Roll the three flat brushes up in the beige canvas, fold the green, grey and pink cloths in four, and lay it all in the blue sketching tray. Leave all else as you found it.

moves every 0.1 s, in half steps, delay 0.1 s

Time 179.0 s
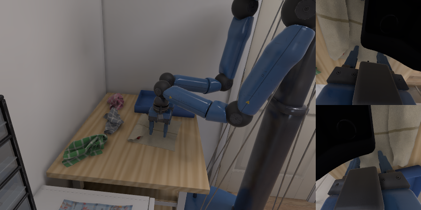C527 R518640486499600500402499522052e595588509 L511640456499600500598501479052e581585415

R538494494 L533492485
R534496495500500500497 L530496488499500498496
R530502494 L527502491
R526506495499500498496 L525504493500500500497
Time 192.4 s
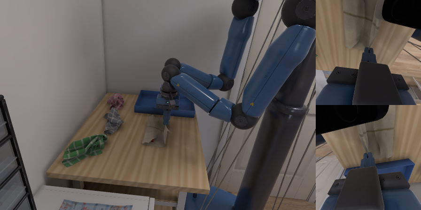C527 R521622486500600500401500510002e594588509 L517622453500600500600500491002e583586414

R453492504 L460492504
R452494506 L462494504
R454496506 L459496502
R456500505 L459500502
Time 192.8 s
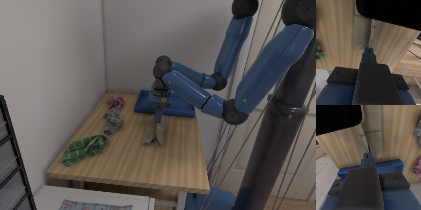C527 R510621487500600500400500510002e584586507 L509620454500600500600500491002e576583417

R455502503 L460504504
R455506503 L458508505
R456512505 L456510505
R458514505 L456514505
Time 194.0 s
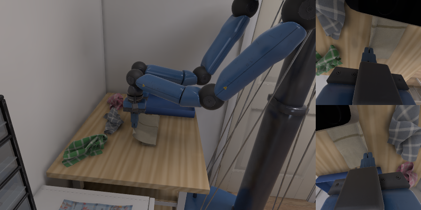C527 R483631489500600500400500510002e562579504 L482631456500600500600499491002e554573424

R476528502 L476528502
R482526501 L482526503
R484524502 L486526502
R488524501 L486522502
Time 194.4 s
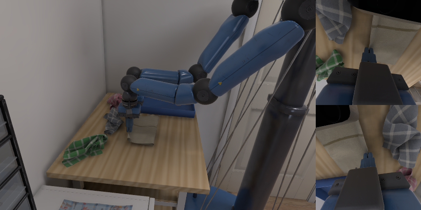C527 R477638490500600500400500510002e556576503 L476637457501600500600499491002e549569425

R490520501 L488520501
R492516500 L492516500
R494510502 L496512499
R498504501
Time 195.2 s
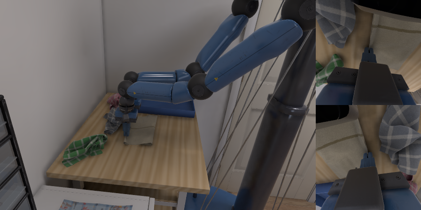C527 R475643490500600500400500510002e553574503 L473643457500600500600500491002e545565427

L500500500500500500506
R498500501500500500508 L500500500500500500508
hold
hold
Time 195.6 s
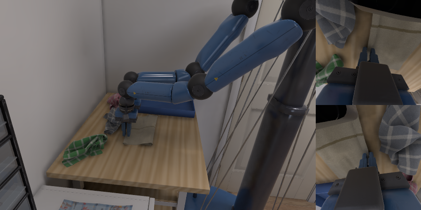C527 R475643490500600500400500510010e553574503 L473643457500600500600500491007e545565427

hold
R500500500500500500504 L500500500500500500505
L498500501
R496500501501500502500 L496500501501500502500
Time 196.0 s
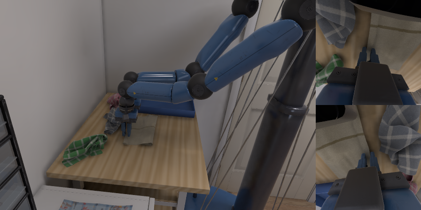C527 R475643490500600500400500510014e553574503 L473643457500600500600500491014e544565427

R492500500501500504500 L492500502501500504500
R488500501500500506500 L488502501500500506500
R484500502501500510500 L484500500501500510500
R482500503501500510500 L484500502501500510500
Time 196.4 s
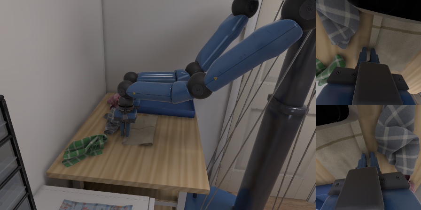C527 R472643490496600500401496510014e553574503 L471643457496600500600504491014e544564427

R484498502502500508500 L486500502500500508500
R490492501501500504500 L488492501
R496482499 L496482499
R498472501 L498472501
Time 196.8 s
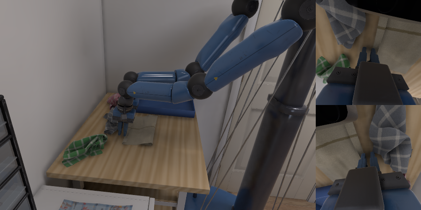C527 R469642491491600501401491510014e553574503 L468642457492600500599508491014e544565427

R500468500 L500468500
R506470498500500500511 L504468501500500500511
R514476498 L514474498499500498500
R528482497499500496523 L526482497501500496523
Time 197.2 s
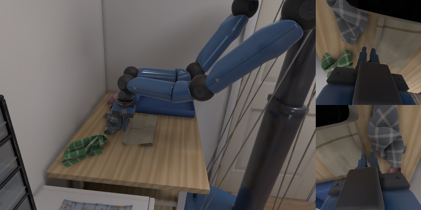C527 R470636491491600501401491510014e554575503 L468636457492600500599508491014e546566426

R542484495500500492500 L538486496500500494500
R550486493500500492532 L546486494498500492522
R558490493500500492500 L554488494498500492500
R563492494498500494514 L556492494500500492511
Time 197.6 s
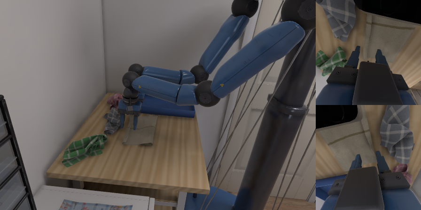C527 R479633490496600500401496510049e559578504 L477632456496600500600504491049e551571425

R561494494498500494500 L557494495500500494500
R561498496499500496509 L557498497499500496509
R562506500 L562506498
R558512501500500500509 L558510499500500500509
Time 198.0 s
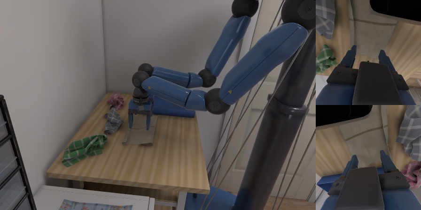C527 R493632489499600500401499510068e570582505 L490632456500600500600500491069e560577422

R550512501 L550512501
R533508502 L533510502
hold
hold
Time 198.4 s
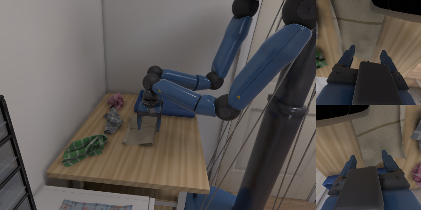C527 R502634489499600500401499510077e580585506 L499634456499600500600501491078e570581419

L498500501
R500500500
R502504499 L501504502
R500514500 L502514508
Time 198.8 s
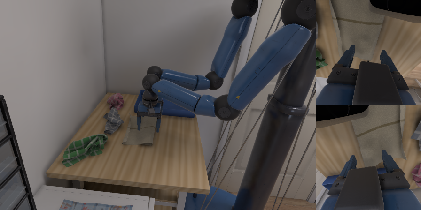C527 R502634489499600500401499510077e580585506 L499634456500600500600500491078e570581419

R498524501500500500503 L501522512500500500503
R498526501 L499526511
R498526501 L498526509
R498522501 L499522504
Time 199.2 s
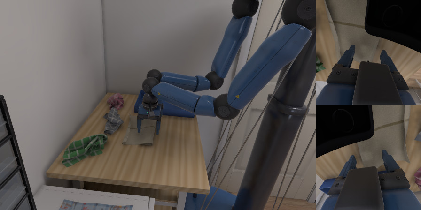C527 R502639489499600500401499510080e580586506 L499639458500600500600500491078e569581420

R500518500 L500518500
R502516499 L500516500
R502514499 L500512500
R500508500 L500510500
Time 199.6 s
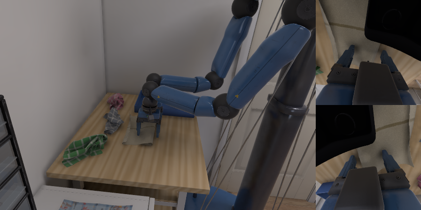C527 R502644489499600500401499510080e580586506 L499643458500600500600500491081e569581420

R500506500 L500506500
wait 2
R500498500500500500497 L500500500500500500497
hold
L500498500
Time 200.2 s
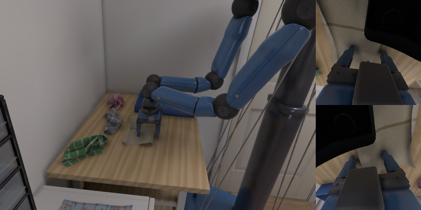C527 R502645489499600500401499510080e580586506 L499644458500600500600500491081e569581420

hold
R500500500500500500497 L502500499500500500497
hold
hold
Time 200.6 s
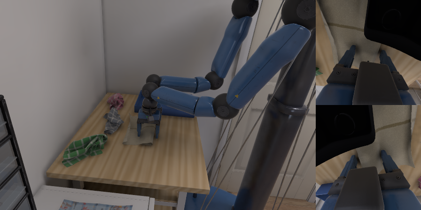C527 R501645489499600500401499510074e580586506 L499644458500600500600500491075e569581420

R502498499500500500497 L500498500500500500497
hold
R500500500500500500497 L500500500500500500497
L500500500
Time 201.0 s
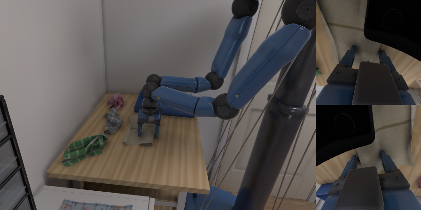C527 R502645489499600500401499510071e580586506 L499644458500600500600500491072e569581420

hold
R500500500500500500497 L500498500500500500497
hold
R500500500500500500497 L500500500500500500497
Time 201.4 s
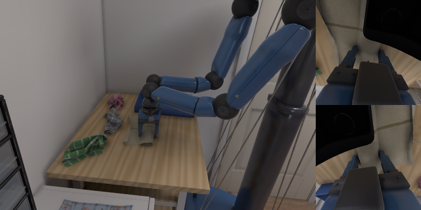C527 R501645489499600500401499510065e580586506 L499644458500600500600500491066e569581420

hold
L500500500500500500497
R502498499500500500497
L500500500500500500497
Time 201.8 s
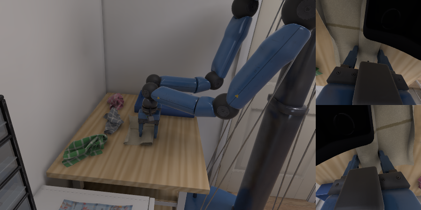C527 R501645489499600500401499510062e580585506 L499644458500600500600500491060e569581420

R500500500500500500497
L500498500500500500497
R500500500500500500497
hold
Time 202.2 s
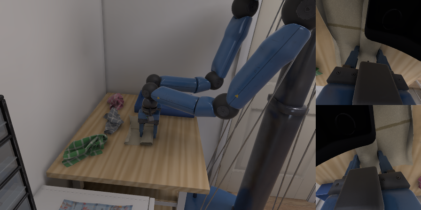C527 R501645489499600500401499510057e580586506 L499644458500600500600500491054e569581420

R502500499500500500497 L502500499500500500497
hold
R502502499501500498497 L500500500500500500497
hold
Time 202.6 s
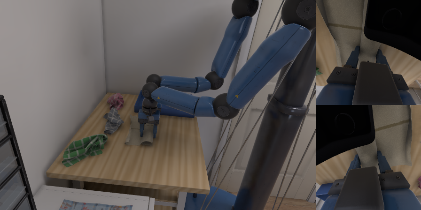C527 R502645489499600500401499510051e580586507 L499644458500600500600500491051e569581420

R500500500500500500497 L500500500500500500497
L500500500
hold
hold
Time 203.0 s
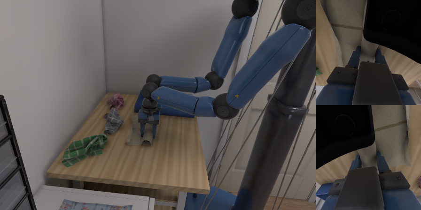C527 R502645489499600500401499510046e580585506 L499644458500600500600500491045e569581420

R500500500500500500497 L500498500500500500497
hold
R500500500500500500497 L500500500500500500497
hold
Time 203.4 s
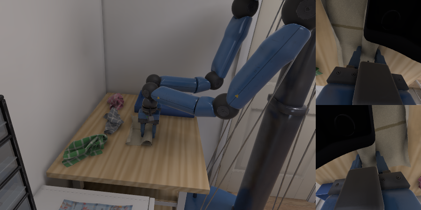C527 R502645489499600500401499510043e580585506 L499644458500600500600500491042e569581420

hold
R500500500500500500497 L500500500500500500497
hold
R500500500500500500497 L500498500500500500497
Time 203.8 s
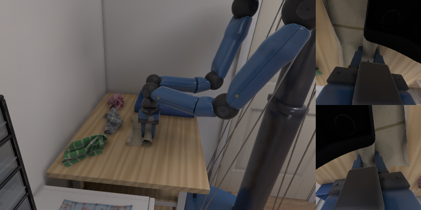C527 R501645489499600500401499510037e580585506 L499644458500600500600500491036e569581420

hold
hold
R500500500500500500497 L500500500500500500497
R500500500500500500497
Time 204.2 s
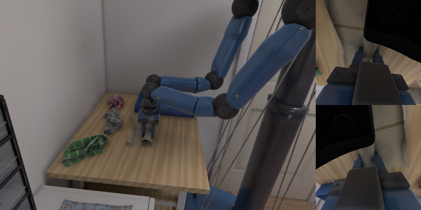C527 R501645489499600500401499510035e580585506 L499644458500600500600500491033e569581420

R502500499500500500497 L502500499500500500497
hold
R500500500500500500497 L500502500
hold
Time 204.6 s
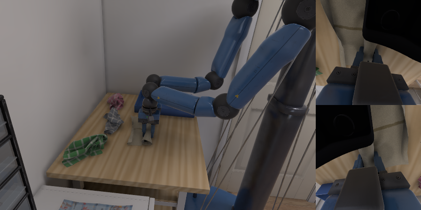C527 R502645489499600500401499510033e580585506 L499644458500600500600500491029e569581420

R500500500500500500497 L500500500
L500500500500500500497
R500500500500500500497 L500500500500500500497
R500500500500500500497 L500500500500500500497
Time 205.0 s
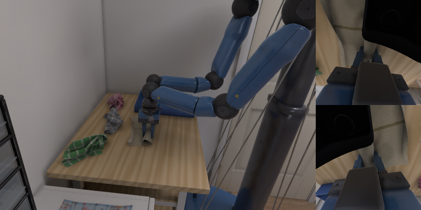C527 R501645489499600500401499510032e580585506 L499644458500600500600500491028e569581420

R500500500500500500497 L500500500500498500497
L500500500500498500497
hold
hold
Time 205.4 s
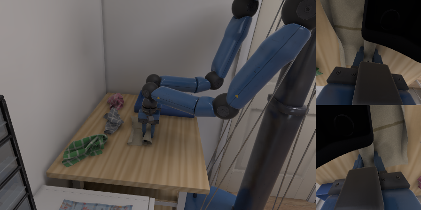C527 R501645489499600500401499510032e580585506 L499644458500600500600500491028e569581420

R506502500499500498497
hold
hold
L504500499500500500497
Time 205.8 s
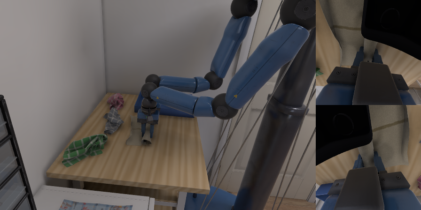C527 R501645489499600500401499510032e580585506 L498644458500600500600500491028e569581420

L498500501
L496500501500498500497
hold
hold
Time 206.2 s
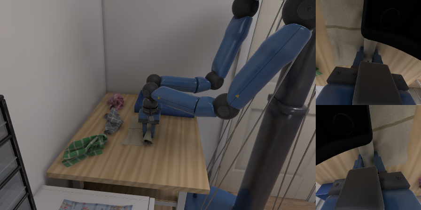C527 R502645489499600500401499510032e580586506 L499644458500600500600500491028e569581420

L500500500
hold
hold
hold
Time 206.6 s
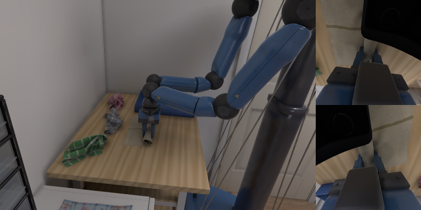C527 R502645489499600500401499510032e580586507 L499644458500600500600500491028e569581420

hold
hold
hold
hold
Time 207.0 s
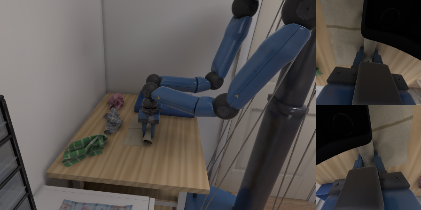C527 R501645489499600500401499510032e580585506 L499644458500600500600500491028e569581420

R504502499499498498497
hold
hold
R510498499502500499497
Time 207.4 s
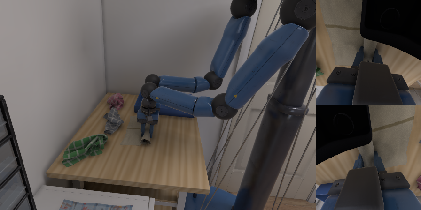C527 R500645489499600500400499510032e580585506 L498644459499600500600501491028e568581420

R508500498
hold
hold
hold
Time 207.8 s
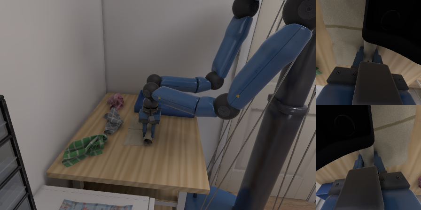C527 R502645489499600501401499510032e580585506 L499644458500600500600500491028e569581420

R500500500
hold
hold
hold
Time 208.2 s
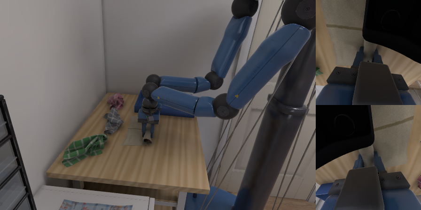C527 R501645489499600500401499510032e580585506 L498644458499600500600500491028e569581420

hold
hold
hold
hold
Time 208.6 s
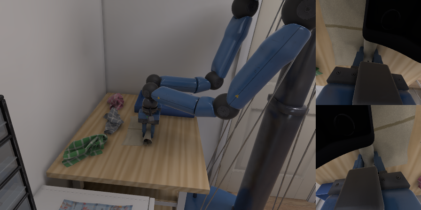C527 R502645489499600501400499510032e580585506 L499644458500600500600500491028e569581420

hold
hold
hold
hold
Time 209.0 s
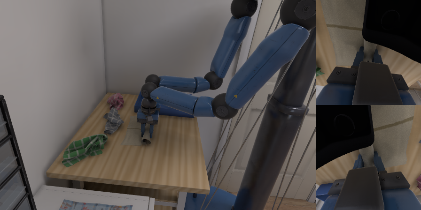C527 R500645489499600500401499510032e580585506 L497644459499600500600501491028e569581420

hold
hold
hold
hold
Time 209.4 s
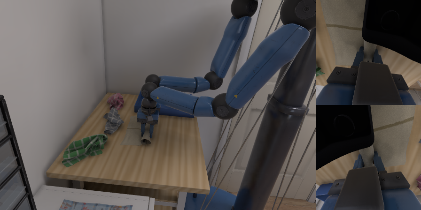C527 R500645489499600500401499510032e580585506 L497644459499600500600501491028e569581420

hold
hold
R498500499498500501497 L498500501500500500497
L496500501500500500497
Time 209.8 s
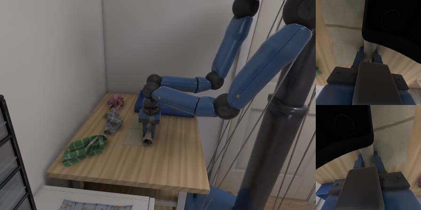C527 R502644489499600500400499510032e580585506 L499644458500600500600500491028e569581420

hold
hold
R502500499 L502500499500498500497
hold
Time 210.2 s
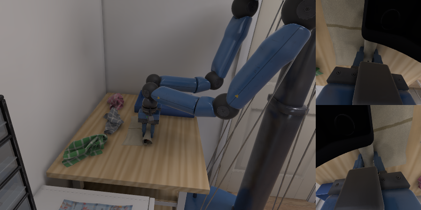C527 R501645489499600500400499510031e580586506 L499644458500600500600500491028e569581420

hold
L500500500499500498505
hold
hold
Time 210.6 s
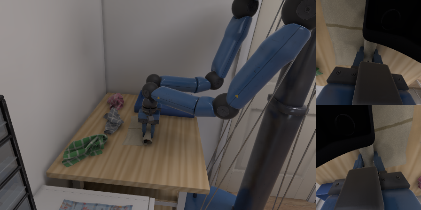C527 R501645489499600500400499510031e580586506 L499644458500600499600500491028e569581420

hold
R500502500500500500497
R500500500502500499497
R500500500501500498497 L500500500500500500511
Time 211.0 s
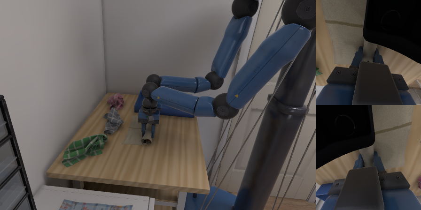C527 R501645489499600500401499510030e580586506 L499644458500600499600500491033e569580420

R500500500499500498497
R501500502500500500497
R501500502500500500497
R502500499500500500497 L500498500500500500512
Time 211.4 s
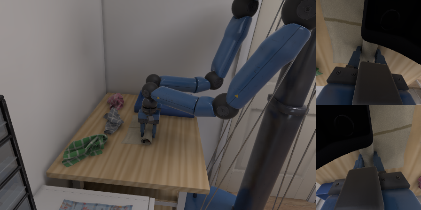C527 R501645489500600500401500510029e580585506 L499644458500600499600500491044e569580420

hold
R500500500500500500497
hold
L500496500500500500505
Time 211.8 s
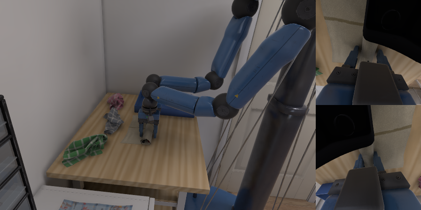C527 R502645489500600500401500511029e580585506 L499644458500600499600500491056e568580420

R500500500500498500500 L500486500
L498474501500500500505
L498466499
L498462499
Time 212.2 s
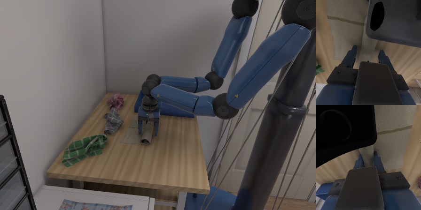C527 R501645489500600500400500510030e580585506 L498640458500600499600500491066e568580420

R499496498502500506500 L497464497
R497492497501500512500 L495470497499500498503
R493486496501500518500 L495472495501500496500
R488482495502500524500 L494474493500500494500
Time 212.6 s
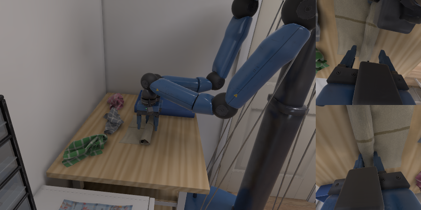C527 R501644489494600500401494510029e582586507 L497633458501600499600499491069e568580421

R488480493504500530500 L492476494498500492500
R487478491504500532500 L492478494498500492503
R488480493502500531500 L492482494500500494500
R490484494502500531500 L492484494500500494500
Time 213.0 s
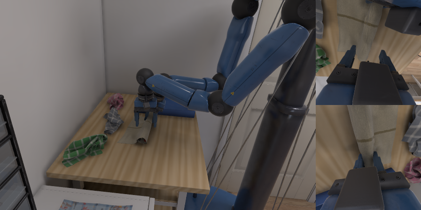C527 R498639487472596503405472509029e590587508 L496628456507600499599493491072e564578421

R491488496504500530500 L491486496498500494500
R488490495503500528500 L491488496498500494500
R487490497504500530500 L489488497500500492500
R489492497504500532500 L489490497500500492500
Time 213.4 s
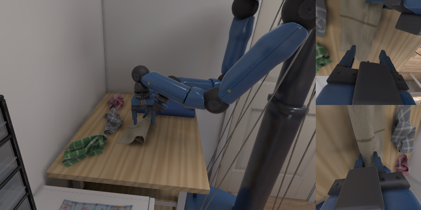C527 R496637486451587505413451509029e598588510 L494625455511599499599488491072e560576422

R489492497502500532500 L489490497498500492500
R489490497502500532500 L488490495498500492500
R489490497505500534497 L486490495500500492500
R489490497505500534500 L487492497500500492500
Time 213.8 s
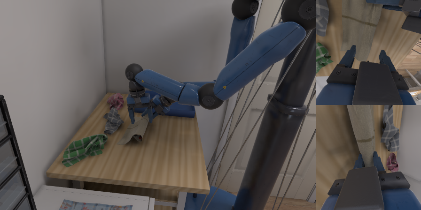C527 R493635486432573507428431507029e606588513 L491623454518598498598482491072e554573424

R489488497502500532500 L487492497498500494500
R489490497502500531500 L487492497498500494500
R491490498504500530500 L489492497500500492500
R493490498503500528497 L489492499500500494500
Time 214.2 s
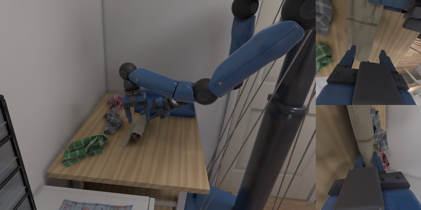C527 R490633485416554509446416506029e610587516 L488621454523597497597477491072e549569425

R493492498503500526500 L489494499498500494500
R493492498502500524500 L491494498498500494500
R496492499501500520500 L493496498
R496494499502500514500 L493498498499500498500
